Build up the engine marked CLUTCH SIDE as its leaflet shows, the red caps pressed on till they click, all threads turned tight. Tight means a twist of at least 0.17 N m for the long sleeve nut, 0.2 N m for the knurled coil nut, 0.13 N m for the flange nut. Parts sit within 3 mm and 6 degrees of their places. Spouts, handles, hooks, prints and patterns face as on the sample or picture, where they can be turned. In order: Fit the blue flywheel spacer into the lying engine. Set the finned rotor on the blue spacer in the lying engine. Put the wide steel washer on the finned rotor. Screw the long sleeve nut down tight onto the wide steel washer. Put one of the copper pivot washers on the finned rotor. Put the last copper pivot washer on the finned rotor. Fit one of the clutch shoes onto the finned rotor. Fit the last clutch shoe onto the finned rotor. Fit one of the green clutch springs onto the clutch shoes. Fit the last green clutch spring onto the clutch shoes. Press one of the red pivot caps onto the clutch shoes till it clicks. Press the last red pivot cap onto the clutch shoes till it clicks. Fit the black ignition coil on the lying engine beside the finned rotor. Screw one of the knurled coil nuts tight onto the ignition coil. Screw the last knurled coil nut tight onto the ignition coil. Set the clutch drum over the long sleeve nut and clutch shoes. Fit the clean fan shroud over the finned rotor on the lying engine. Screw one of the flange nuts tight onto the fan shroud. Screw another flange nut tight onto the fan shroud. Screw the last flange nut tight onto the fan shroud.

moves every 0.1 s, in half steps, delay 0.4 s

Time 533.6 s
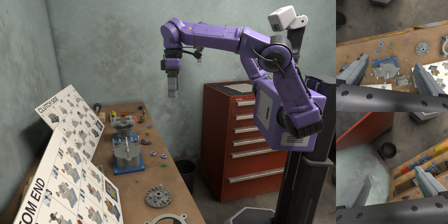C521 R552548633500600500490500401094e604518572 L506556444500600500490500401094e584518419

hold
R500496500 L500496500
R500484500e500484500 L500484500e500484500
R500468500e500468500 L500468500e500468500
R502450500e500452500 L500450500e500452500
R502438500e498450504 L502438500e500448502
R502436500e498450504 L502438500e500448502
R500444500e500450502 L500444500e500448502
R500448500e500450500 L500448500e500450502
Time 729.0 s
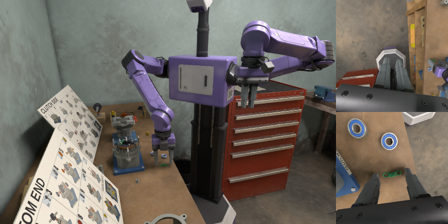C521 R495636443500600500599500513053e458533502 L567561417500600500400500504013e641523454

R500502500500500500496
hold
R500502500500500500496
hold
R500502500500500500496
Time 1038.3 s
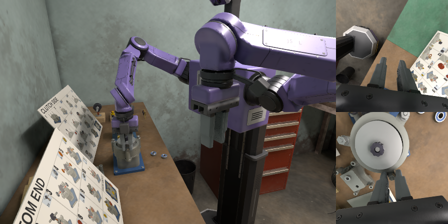C521 R460609430500600500598500522017e461519507 L528561354500600500420500440026e610524353

R500500500500372500500e485542512
R502500501500372500500
R500500500498372499500
R500500500498372499500e489540510
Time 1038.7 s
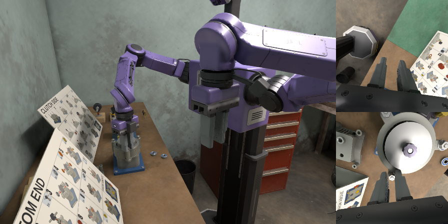C521 R460609430500600500545500589017e457528510 L528561354500600500420500440026e610524353

R500500500500372500500
R500500500500372500500e492540509
R500500500500372500500
R500500500500380500500
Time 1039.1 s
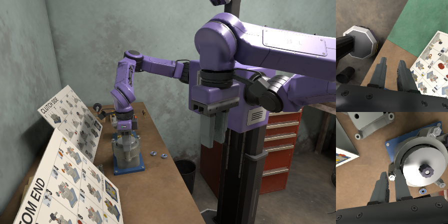C521 R460609430500600500468500595017e454535512 L528561354500600500420500440026e610524353

R500500500500416500500e496528507
hold
R500500500500488500500
hold
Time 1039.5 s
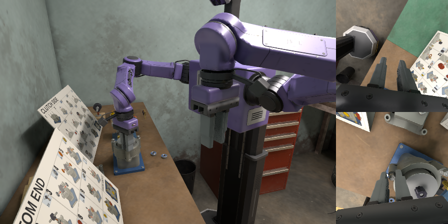C521 R460609430500600500415500553017e453540513 L528561354500600500420500440026e610524353

hold
R502500501500500500483
hold
hold
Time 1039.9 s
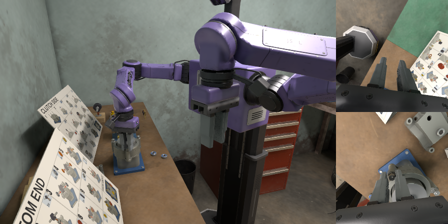C521 R459609430500600500402500519017e453544513 L528561354500600500420500440026e610524353

hold
hold
hold
R500500500500546500500
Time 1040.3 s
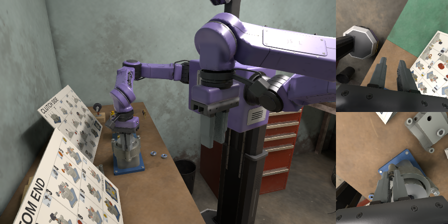C521 R460609430500600500402500519011e453544513 L528561354500600500420500440026e610524353

R500500500500590500500
R500500500500624500500e506462494
R500500500500630500500
R500500500500632500500e508464495
R500500500500632500500
R500500500500634500500e510464492
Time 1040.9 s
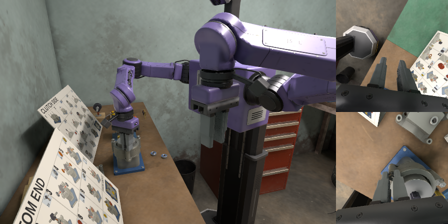C521 R460609430500600500418500557011e454540513 L528561354500600500420500440026e610524353

R500500500500634500500
R500500500500632500500e512462489
R500500500502632501500
R500500500502632501500e516460486
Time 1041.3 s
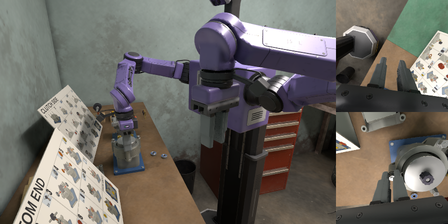C521 R460610430500600500485500599011e455533511 L528561354500600500420500440026e610524353

R500500500502634501500
R500500500500632500500e520462484
R500500500500632500500
R500500500500632500500
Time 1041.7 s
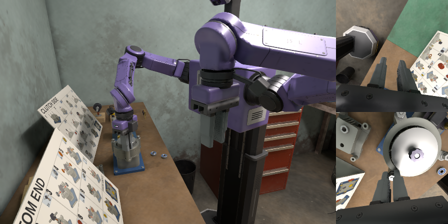C521 R460610431500600500553500585011e457528510 L528561354500600500420500440026e610524353

R500500500500632500500e528456478
R500500500500632500500
R500500500500632500500e532460475
R500500500500632500500
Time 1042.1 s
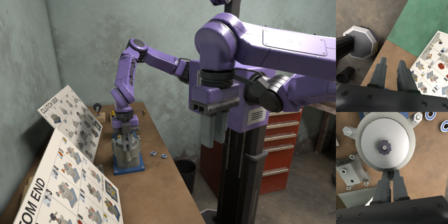C521 R460610431500600500600500510011e462518506 L528561354500600500420500440026e610524353

R500500500500632500500
R500500500502634501500e543462466
R500500500502632501500
R500500500502632501500
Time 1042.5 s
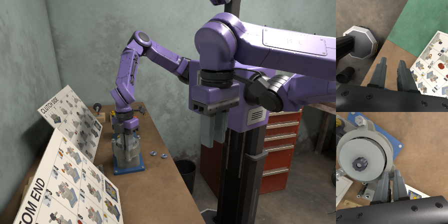C521 R460610431500600500582500443011e466512503 L528561354500600500420500440026e610524353

R500500500500632500500
R500500500500632500500e551474464
R500500500500634500500
R499500502500634500500
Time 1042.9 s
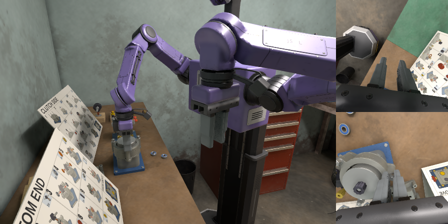C521 R460610430500600500505500400011e475504495 L528561354500600500420500440026e610524353

R499500502502634501500e552486462
R499500502502634501500
R500500500502628501500
R500500500500596500500
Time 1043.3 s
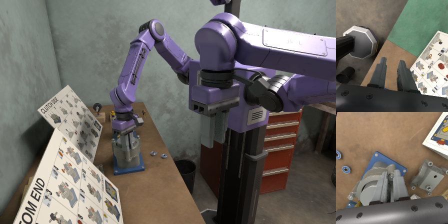C521 R460610430500600500431500428013e485500489 L528561354500600500420500440026e610524353

R500500500499558502500
hold
R499500502500510500500
hold
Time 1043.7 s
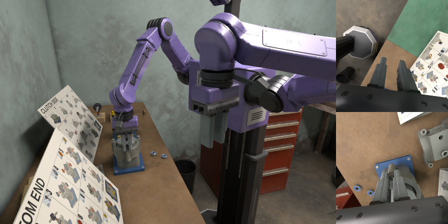C521 R460610431500600501401500489012e492498484 L528561354500600500420500440026e610524353

hold
hold
R499500502500500500510
R499500502500500500505
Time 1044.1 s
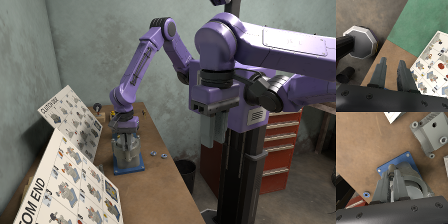C521 R460610430500600500400500506012e495498482 L528561354500600500420500440026e610524353

R500500500
hold
hold
hold
hold
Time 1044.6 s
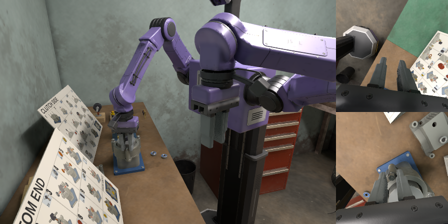C521 R459610431500600500400500506017e495498482 L528561354500600500420500440026e610524353

R502478501
R505456503
R513426506e525462535
R526410512500500500540e533454545
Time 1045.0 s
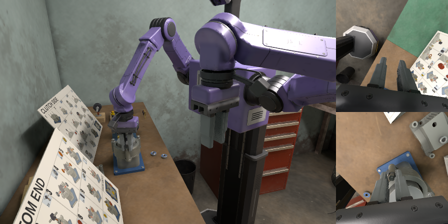C521 R460610430500600500400500506017e495498482 L528561354500600500420500440026e610524353

R535400515500500500540e542450553
R540404518500500500540e547454553
R536420518500500500540
R529440514501500498535
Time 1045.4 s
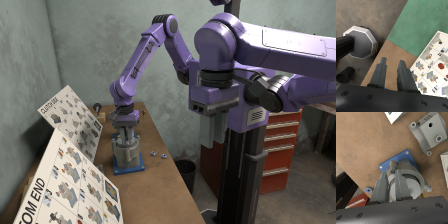C521 R461599431500600500400500506019e499493487 L527561354500600500420500440026e610524353

R516464508
hold
hold
hold
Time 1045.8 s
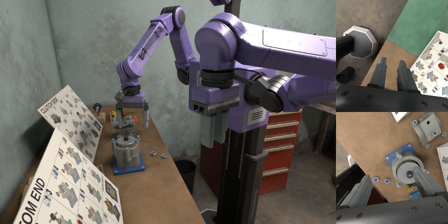C521 R467585434499600499400499506094e505487494 L528561354500600500420500440026e610524353

hold
hold
hold
hold
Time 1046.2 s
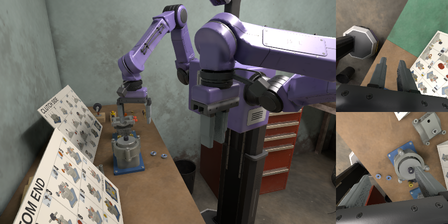C521 R469582434500600500400500506094e507485496 L527561354500600500420500440026e610524353

hold
hold
hold
hold
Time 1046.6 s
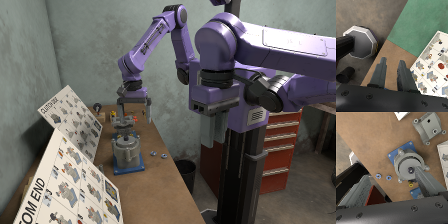C521 R469582434500600500400500506094e507485496 L528561354500600500420500440026e610524353

hold
hold
hold
hold
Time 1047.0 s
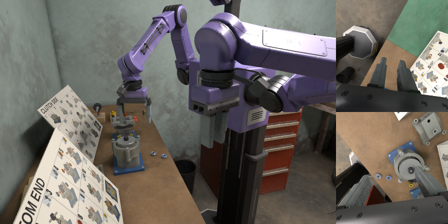C521 R469582434500600500400500506094e507485496 L528561354500600500420500440026e610524353

done
